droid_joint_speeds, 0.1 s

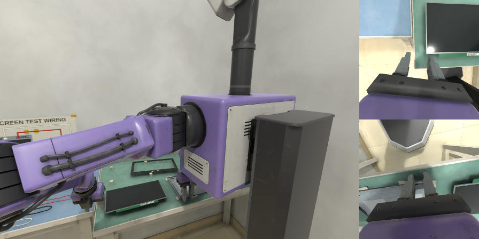R joints 78 11 64 114 43 82 -84, 273 26 26, 0 0 -100, 17 99 0, 25. L joints 89 109 58 128 56 46 -9, 364 401 75, 39 -16 -91, -37 -93 0, 44. Torso joints 819. Base. Camera -275 425 538, 82 -53 -21, -54 -84 1

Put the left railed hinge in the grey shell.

[-0.04, 0.00, -0.03, -0.03, -0.03, -0.04, 0.01, 0.84, 0.00, 0.00, 0.00, 0.00, 0.00, 0.00, 0.01, 0.53, 0.000, 0.000, 0.000, 0.00]
